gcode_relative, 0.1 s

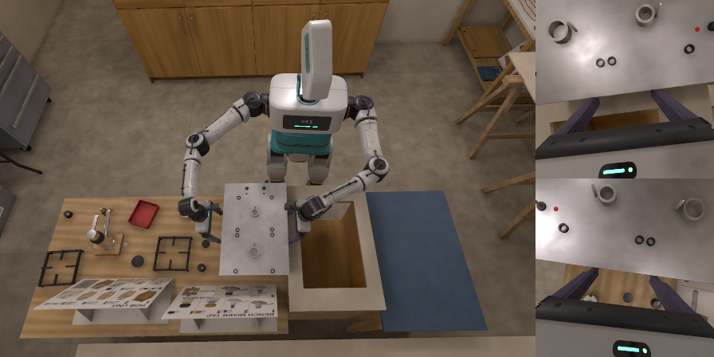R 558 -357 967, -4 32 -95, 100 7 -2, 119. L 540 -49 966, 2 -31 -95, -100 -8 1, 121. Base. Camera 985 -96 2258, -47 -5 -88, -7 100 -2

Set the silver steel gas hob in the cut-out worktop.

T1 G91 G1 X1.2 Y18.8 Z0.5 A0.0 B0.0 C0.0 S119.6
T2 G91 G1 X0.9 Y18.8 Z1.0
